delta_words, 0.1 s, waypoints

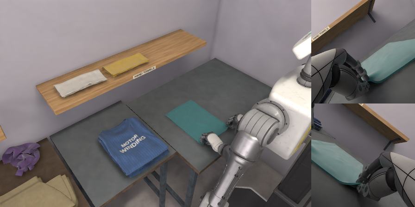R 463 1116 1019, -39 84 39, -59 -55 59, 0, tips 19 50 133, 26 62 137, 6 53 133, -11 53 131. L 297 1119 898, -30 83 47, 45 56 -70, 1, tips 18 -46 132, 25 -64 136, 6 -62 136, -11 -57 131. Base. Camera 1139, 0 67 74, 100 0 0

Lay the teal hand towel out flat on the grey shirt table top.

R left 1 up 1 away 1 tipnear 1t500499499i498494497m500505501r500506500 L left 1 up 1 away 1 tipnear 1 tipright 1 close 1t499502500i500503498m500501499r500495500 B500499500
